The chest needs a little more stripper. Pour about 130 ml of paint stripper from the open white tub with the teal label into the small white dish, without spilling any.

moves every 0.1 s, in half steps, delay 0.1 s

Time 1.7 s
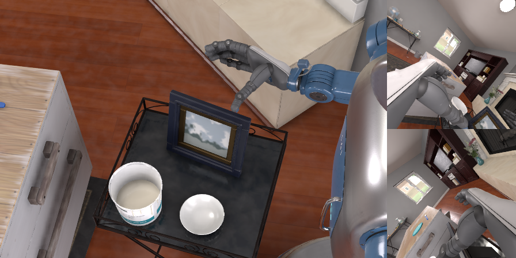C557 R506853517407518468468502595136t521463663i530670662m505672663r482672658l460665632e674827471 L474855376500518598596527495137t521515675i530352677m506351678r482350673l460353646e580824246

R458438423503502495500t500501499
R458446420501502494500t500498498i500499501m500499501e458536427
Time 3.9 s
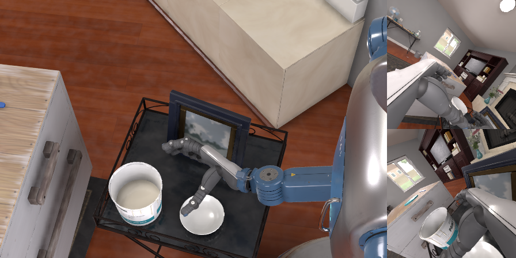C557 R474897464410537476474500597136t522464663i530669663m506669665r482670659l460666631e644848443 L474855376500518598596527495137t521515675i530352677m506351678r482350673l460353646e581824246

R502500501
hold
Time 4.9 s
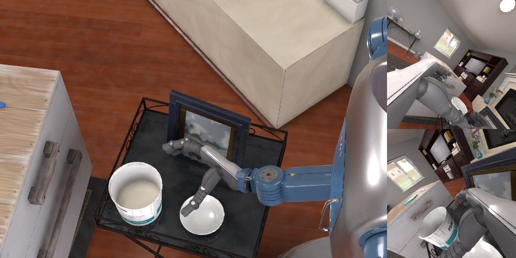C557 R474897464410537476474500597136t522464663i530669663m506669665r482670659l460666631e644849444 L474855376500518598596527495137t521515675i530352677m506351678r482350673l460353646e580824246

R469514497e467514512
R455522493e454522537
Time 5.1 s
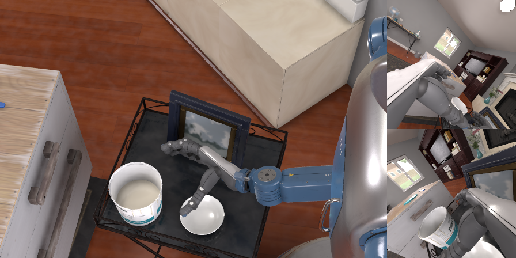C557 R473898464410537476474500596136t522464663i530669663m506669665r482670659l460666631e642849444 L474855376500518598596527495137t521515675i530352677m506351678r482350673l460353646e580824246

R445528494e441526532
R441530492t500502501i500498502m500497502r500498502l500497503e435524510
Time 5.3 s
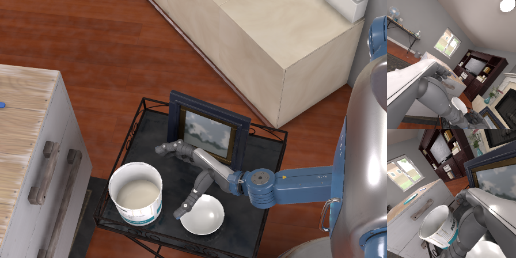C557 R468900463410537476474500597136t522464663i530669663m506669665r482670659l460666631e637852448 L474855376500518598596527495137t521515675i530352677m506351678r482350673l460353646e580824246

R442528491i500499500m500499500r500495504l500496504e437518496
R450526490t500507503i500496502m500497501e442516495
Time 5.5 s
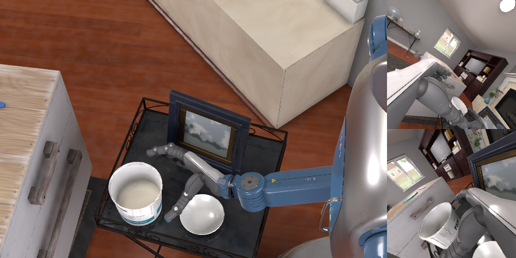C557 R461904463410537476474500597136t522464663i530668664m506669665r482670659l460665632e630854449 L474855376500518598596527495137t521515675i530352677m506351678r482350673l460353646e580824246

R459522491t500501500i500498501m500498501r500498501e452512494
R466518493t500501501i500500501m500500501r500499500e460510497
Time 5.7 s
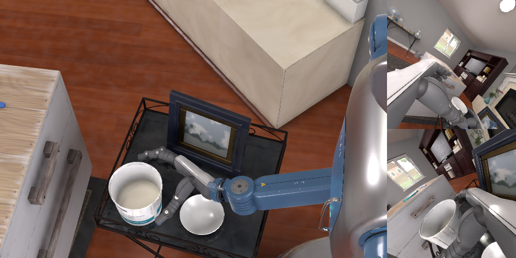C557 R455907462410537476474500596136t522467664i530667664m506667665r482666662l460662635e624856449 L474855376500518598596527495137t521515675i530352677m506351678r482350673l460353646e581823246

R475510494t500506503i500497502m500498501e468506506
R483508497t500499500i500500501m500499501e476506516
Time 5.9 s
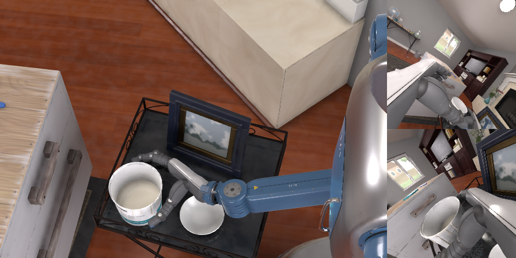C557 R451909461410537476474500596136t522468665i530666665m506666666r482666662l460662635e619857448 L474855376500518598596527495137t521515675i530352677m506351678r482350673l460353646e581824245

R489504498t500502501i500498501e483504520
R494504499t500497499i500500501m500499501e489504522
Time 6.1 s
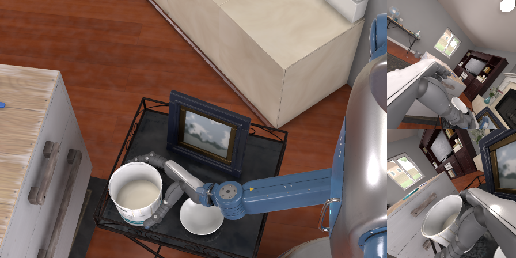C557 R448910460410537476474500597136t522471667i530664667m506665667r482665662l460662635e617858450 L474855376500518598596527495137t521515675i530352677m506351678r482350673l460353646e581823246

Rm500499501e493502515
hold
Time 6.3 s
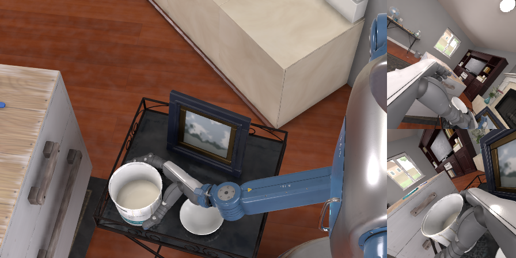C557 R448911460410537476474500597136t521470666i530664667m506665667r482665662l460662635e616858452 L474855376500518598596527495137t521515675i530352677m506351678r482350673l460353646e581824246

R502498501500500500500
Rt500502501i500496502m500498501r500499501l500498502
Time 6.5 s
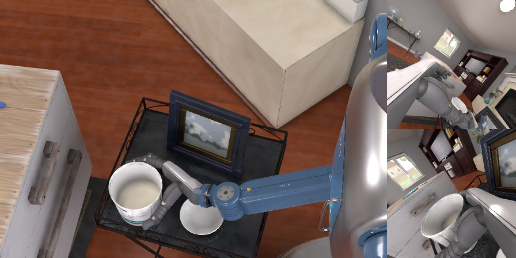C557 R447911460410537476474500597136t521469666i530664668m506665668r482665662l460662635e616858453 L474855376500518598596527495137t521515675i530352677m506351678r482350673l460353646e581824246

Rt500505504i500493505m500495504r500496504l500495504
Rt500509506i500490506m500492506r500492506l500492506
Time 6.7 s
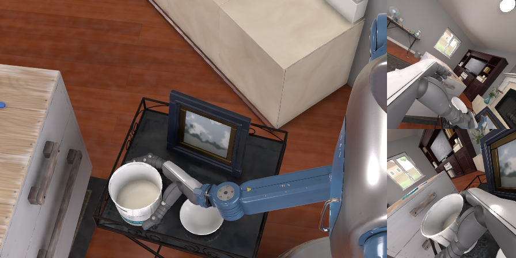C557 R448911460410537476474500597136t521470666i530662669m506663669r482665663l460661636e616858453 L474855376500518598596527495137t521515675i530352677m506351678r482350673l460353646e581824246

Rt500511506i500489506m500490506r500490506l500491506
Rt500509505i500489506m500489506r500489506l500492505
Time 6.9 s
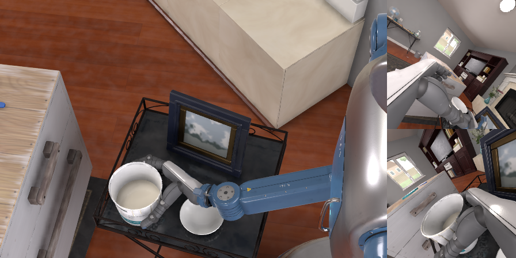C557 R448911460410537476474500597136t521473670i530658672m506660672r482661666l460655641e616858453 L474855376500518598596527495137t521515675i530352677m506351678r482350673l460353646e581824246

R501498498t500508504i501500500m500489504r500490504l500494504
Rt501499499i500501499m500489502r500490502l500496502
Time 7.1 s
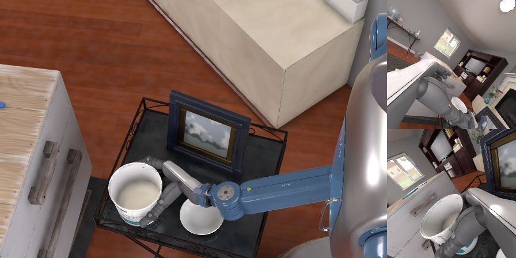C557 R448911460410537476474500597136t520478673i530653675m506651677r482652671l461645647e616858453 L474855376500518598596527495137t521515675i530352677m506351678r482350673l460353646e581824246

Rm500490500r500490501l500495503
Rm500490500r500490500
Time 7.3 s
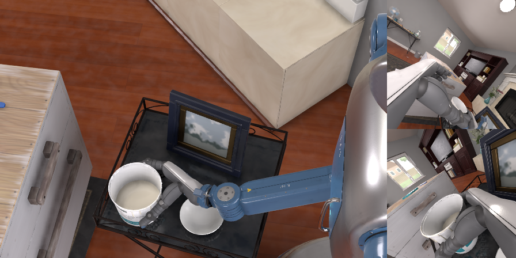C557 R448911460410537476474500597136t521480673i530655674m506643678r482645672l461642648e616858453 L474855376500518598596527495137t521515675i530352677m506351678r482350673l460353646e581824246

Rt500507502i500497501m500500501r500501500l499502499
Rt500520506i500492503m500498501
